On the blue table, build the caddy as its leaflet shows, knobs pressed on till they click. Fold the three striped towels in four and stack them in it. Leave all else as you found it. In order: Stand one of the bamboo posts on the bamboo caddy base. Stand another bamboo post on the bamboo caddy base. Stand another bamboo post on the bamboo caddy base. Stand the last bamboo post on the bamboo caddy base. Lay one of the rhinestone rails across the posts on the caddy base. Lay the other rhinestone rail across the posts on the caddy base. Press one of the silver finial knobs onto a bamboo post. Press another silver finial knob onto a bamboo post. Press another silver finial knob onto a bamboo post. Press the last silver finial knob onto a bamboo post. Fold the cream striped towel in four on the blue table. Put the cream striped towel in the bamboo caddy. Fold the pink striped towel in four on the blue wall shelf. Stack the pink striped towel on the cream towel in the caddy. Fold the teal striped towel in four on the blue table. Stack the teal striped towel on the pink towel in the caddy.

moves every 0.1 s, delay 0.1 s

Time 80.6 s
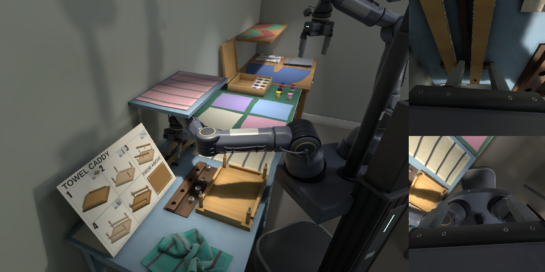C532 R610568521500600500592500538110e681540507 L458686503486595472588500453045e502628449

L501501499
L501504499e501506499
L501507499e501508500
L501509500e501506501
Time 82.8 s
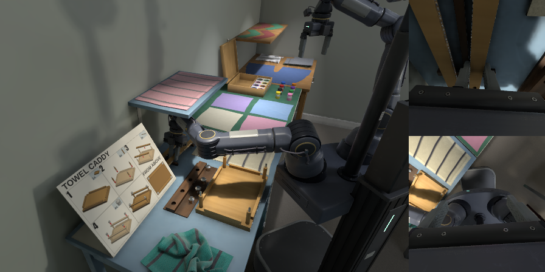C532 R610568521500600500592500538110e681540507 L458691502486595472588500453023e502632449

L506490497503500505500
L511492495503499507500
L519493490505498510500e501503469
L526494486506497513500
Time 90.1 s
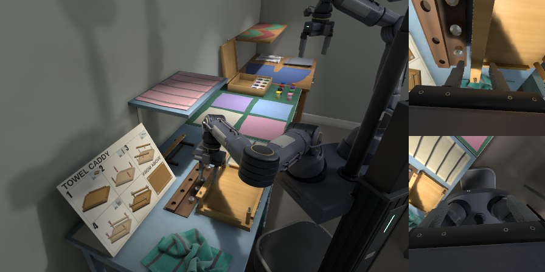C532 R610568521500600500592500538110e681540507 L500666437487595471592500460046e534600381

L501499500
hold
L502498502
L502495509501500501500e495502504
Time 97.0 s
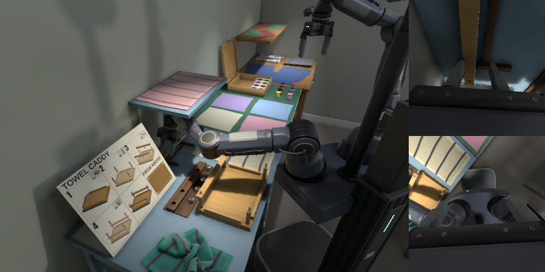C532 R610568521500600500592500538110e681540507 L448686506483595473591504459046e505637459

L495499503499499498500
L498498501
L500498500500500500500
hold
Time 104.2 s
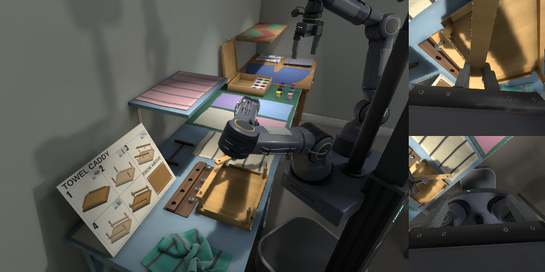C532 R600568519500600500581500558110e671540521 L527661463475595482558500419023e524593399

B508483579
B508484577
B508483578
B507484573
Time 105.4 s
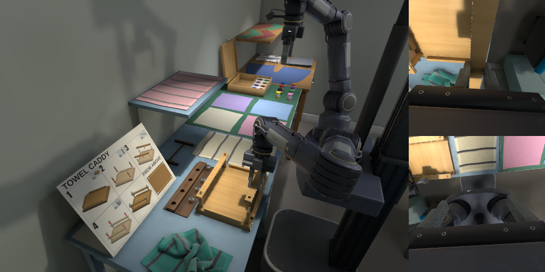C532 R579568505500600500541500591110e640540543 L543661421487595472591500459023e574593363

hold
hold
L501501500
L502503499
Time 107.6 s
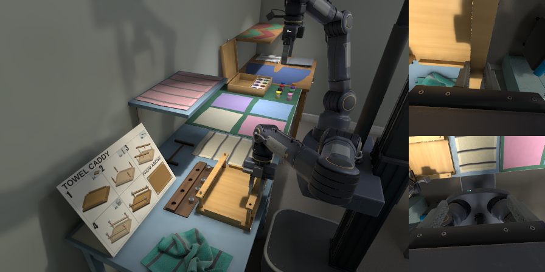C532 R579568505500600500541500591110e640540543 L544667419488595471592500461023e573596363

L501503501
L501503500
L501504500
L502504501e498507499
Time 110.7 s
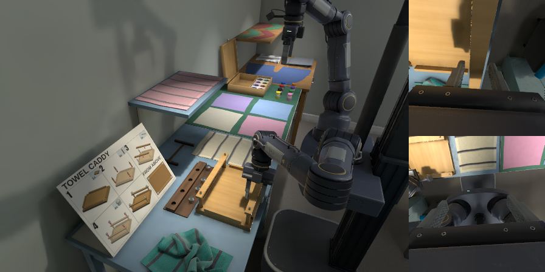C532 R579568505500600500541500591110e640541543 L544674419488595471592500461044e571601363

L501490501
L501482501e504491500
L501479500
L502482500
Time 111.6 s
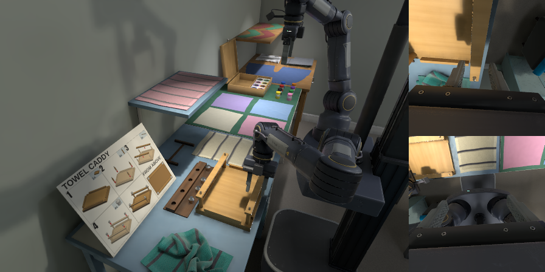C532 R579568505500600500541500591110e640540543 L544665419488595471592500461044e574595363

L496497502501495500500
L492496502502491500500
L489496503503487500500
L487495504503485499500e491504504
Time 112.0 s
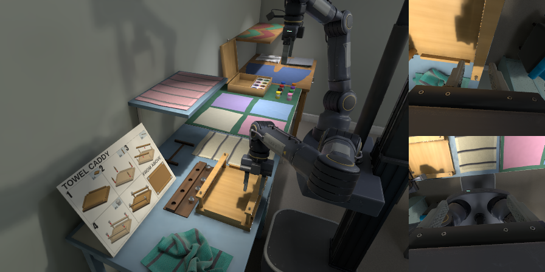C532 R579568505500600500541500591110e640540543 L541664419491596472595500470044e573595363

L486495504503484499500
L485497504503485500500
L485498504503486500500
L485499504503485500500
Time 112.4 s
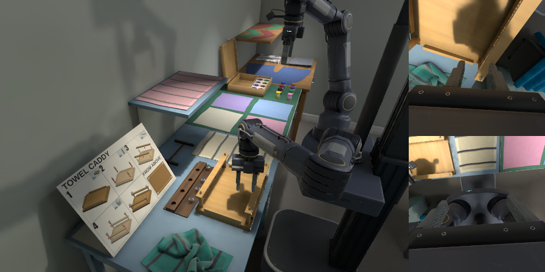C532 R579568505500600500541500591110e640540543 L535663421498597476600500492044e569596365

L485499505503485500500e491505505
L483500505503484501500e490508505
L481500505503483501500
L480500505504482501500
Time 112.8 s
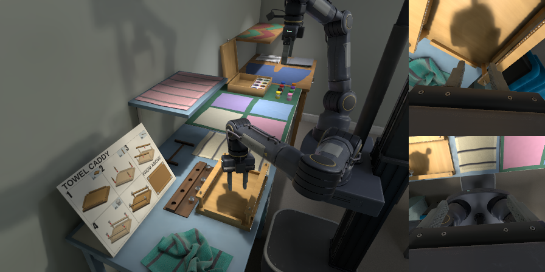C532 R579568505500600500541500591110e640540543 L527663423503598480599500515044e566598367

L480499506504482501500
L480499506504482502500e491508505
L478500507504482502500
L478500506504482502500
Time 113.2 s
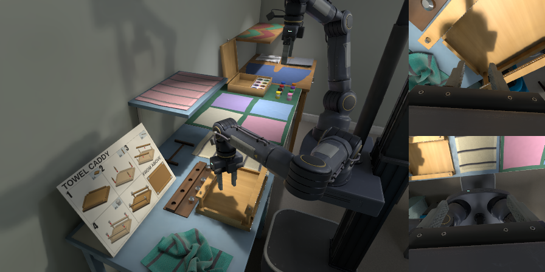C532 R579568505500600500541500591110e640540543 L518663425506599488591500542044e562600370

L478500506503482503500
L477500506503482503500
L477500506503483503500e490506508
L478500506503483503500e490507508
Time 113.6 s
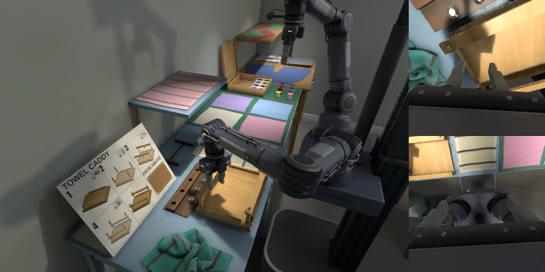C532 R579568505500600500541500591110e640540543 L508664427505600494577500564044e558602373

L479501506502484503500e491505508
L480501505502486503500e491505508
L481500505502487502500e491506508
L483500505501488502500
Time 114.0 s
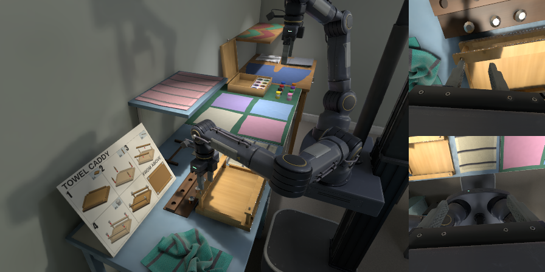C532 R579568505500600500541500591110e640540543 L498664429502600498560500580044e554605376

L484501505501489502500
L486501504501491502500
L487502504500493501500
L489504504500495501500
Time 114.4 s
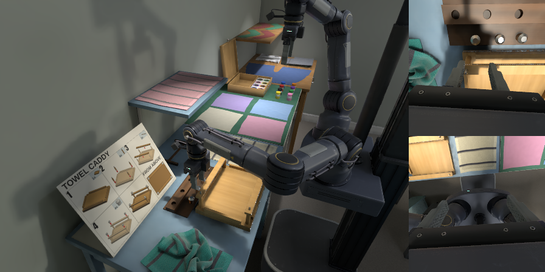C532 R579568505500600500541500591110e640540543 L491665431500600500547500588044e550606379

L490508504500496501500
L491514503500496501500
L492517504500497500500e493513507
L494516503500498500500e494515505
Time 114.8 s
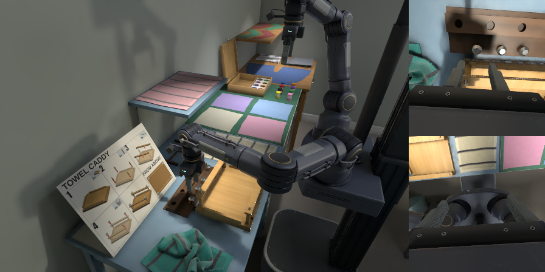C532 R579568505500600500541500591110e640540543 L486670432500600500542500591044e547608383

L496512501e497509503
L499506501e498504502
hold
hold
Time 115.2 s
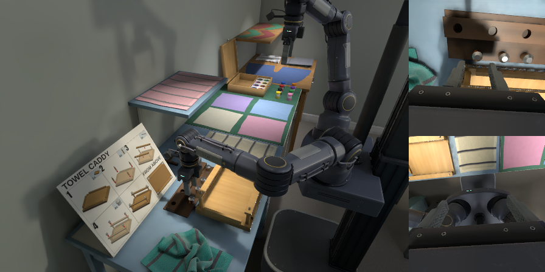C532 R579568505500600500541500591110e640541543 L484675433500600500541500591044e545612384

hold
L501503500
L501507500
L501512501
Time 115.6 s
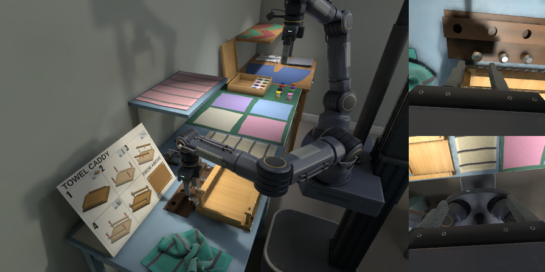C532 R579568505500600500541500591110e640540543 L484676433500600500541500591044e545613384

L501516501
L501520500
L501522500
L502521501e498516501
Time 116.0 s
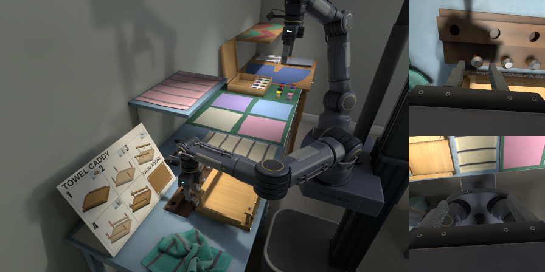C532 R579568505500600500541500591110e640540543 L484683433500600500541500591044e545616384

L501518501
L501513500
L501509500
L501504500
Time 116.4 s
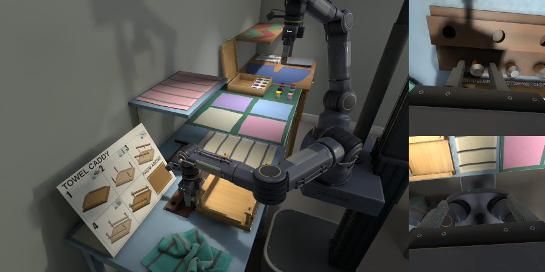C532 R579568505500600500541500591110e640540544 L484691433500600500541500591044e545621385

hold
hold
hold
L501498501500499500460
L501498501500499500460
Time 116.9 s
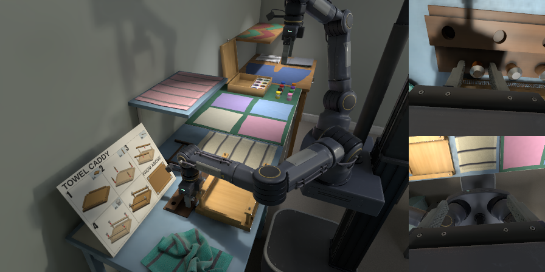C532 R579568505500600500541500591110e640540544 L484692433500600500541500591044e545621385

L501499500500500500460
L501499500500500500460
L501499500500500500473
hold
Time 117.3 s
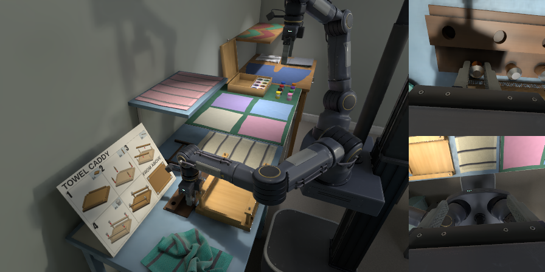C532 R579568505500600500541500591110e640540544 L484692433500600500540500592024e545621385

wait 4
L501493501
L502486501
L501476501
L501469500e502485499
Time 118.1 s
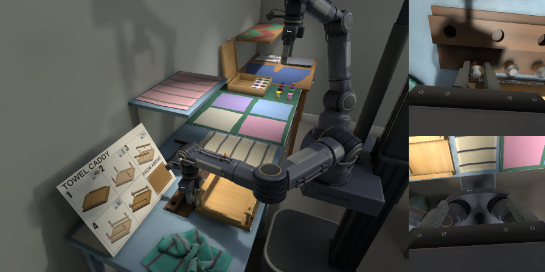C532 R579568505500600500541500591110e640540544 L484688433500600500540500592024e545620385

L501464500e501485500
L502465500e502483500
L504465500e503481499
L508468498e505485496
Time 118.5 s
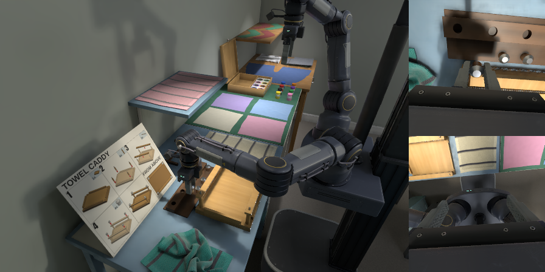C532 R579568505500600500541500591110e640540543 L485674433500600500540500592024e545613384

L515472494
L522478490
L527486488
L530493485e521493478
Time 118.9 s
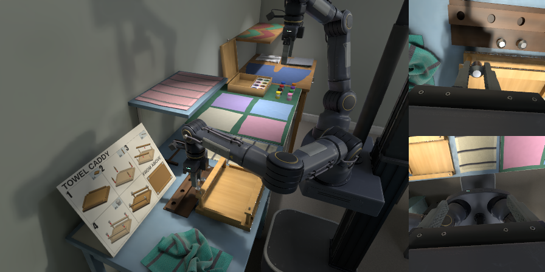C532 R579568505500600500541500591110e640540543 L491663430500600500540500592024e550605380

L534498482e526494475
L538498479e530492474
L541498478e534490474
L541498477500500500500e537493474
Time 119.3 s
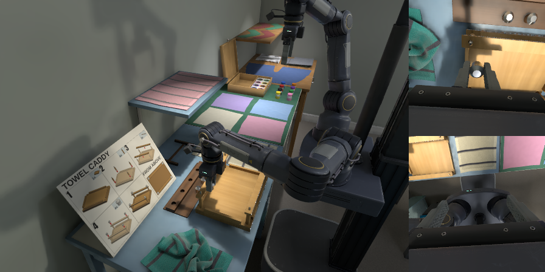C532 R579568505500600500541500591110e640540543 L506662422500600500540500592024e561602370

L540499477e538493477
L539499477e539491480
L535499481e535494484
L530499484e531496487
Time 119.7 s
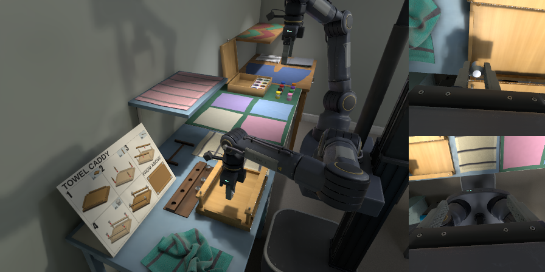C532 R579568505500600500541500591110e640540543 L523662412499600500540500592024e578598360

L525500486e527499489
L521502489e522499492
L519505491
L517505492
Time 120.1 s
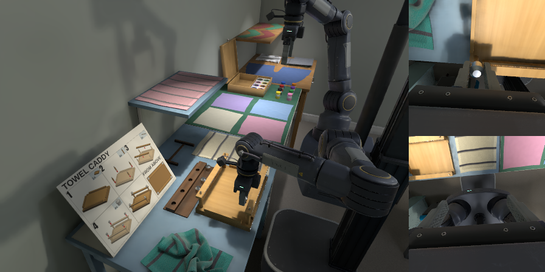C532 R579568505500600500541500591110e640540543 L533663407500600500540500592024e590597355

L513505494
L508504496
L504502498
hold
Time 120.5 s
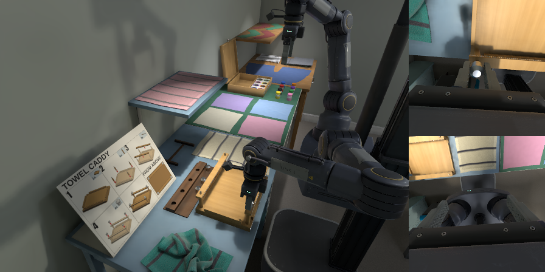C532 R579568505500600500541500591110e640540543 L537665404500600500540500592024e596597353

hold
L502500501
L502502501
L501503501
L501503501
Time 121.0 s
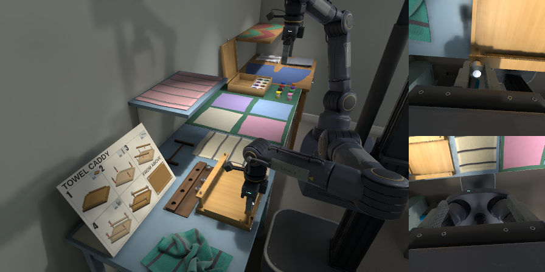C532 R579568505500600500541500591110e640540543 L538666404500600500540500592024e596597353

L501504501
L501505501
L501504501
L501502501
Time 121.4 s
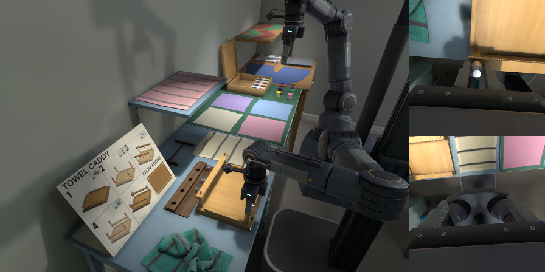C532 R579568505500600500541500591110e640540543 L538668405500600500540500592024e595598353

hold
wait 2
L501500500
L501501500
L501502500
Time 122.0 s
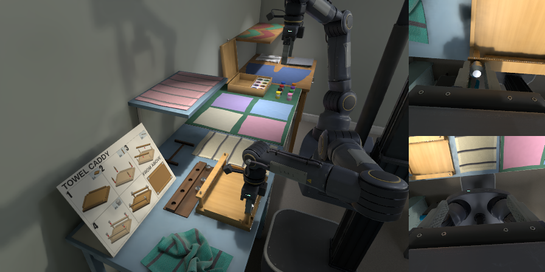C532 R579568505500600500541500591110e640540543 L538669405500600500540500592024e595598353

L501504500e500506498
hold
L502505500
hold
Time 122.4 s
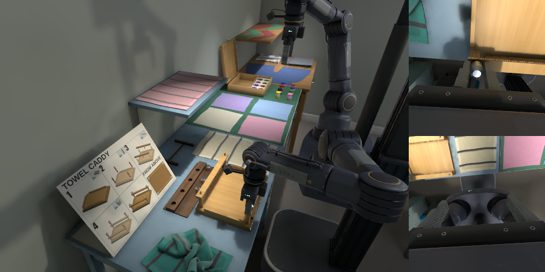C532 R579568505500600500541500591110e640540543 L537669405500600500540500592024e595599353

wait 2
L501505500
L501507500
L501509500
L502510500
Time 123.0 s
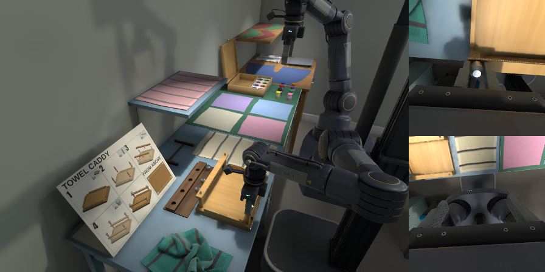C532 R579568505500600500541500591110e640540543 L537669405500600500540500592024e595600353

L502512500
L501513500
hold
hold
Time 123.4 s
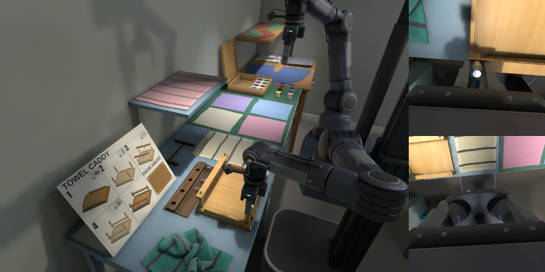C532 R580568505500600500541500591110e640540543 L537669405499600499540501592024e594599353

hold
L502511499
L502510499
L502507499
L502504500
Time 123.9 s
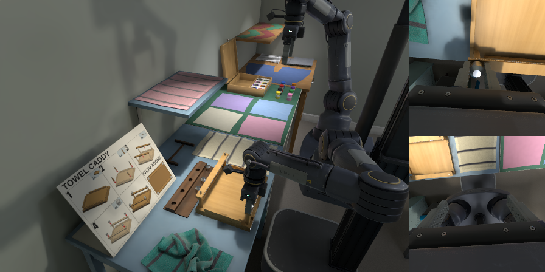C532 R579568505500600500541500591110e640540543 L537669405499600500540501592024e595599353

L502501500
L502498500
L502496500
L501495500
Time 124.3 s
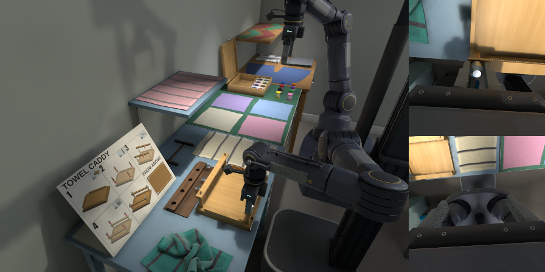C532 R579568505500600500541500591110e640540543 L538669405500600500540500592024e595599353

hold
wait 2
L502500501
L502501501
L501503500
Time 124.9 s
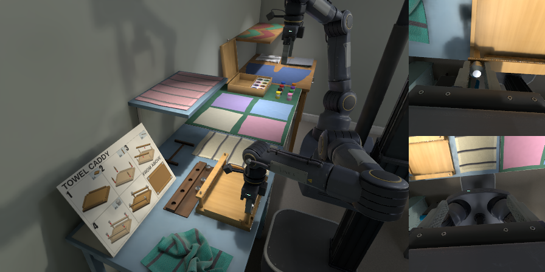C532 R579568505500600500541500591110e640540543 L537668405500600500540500592024e595598353

L501504500e498506499
L501503500
L502503501
hold
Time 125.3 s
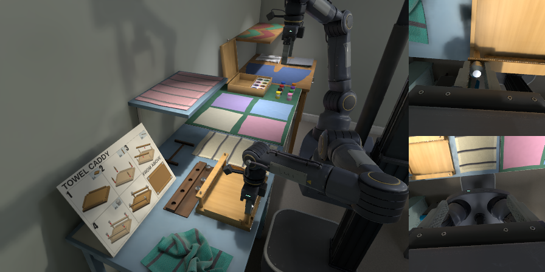C532 R579568505500600500541500591110e640540543 L537669404500600500540500592024e595599353

hold
hold
L501502500
L501501500500500500510
L501500500500500500503
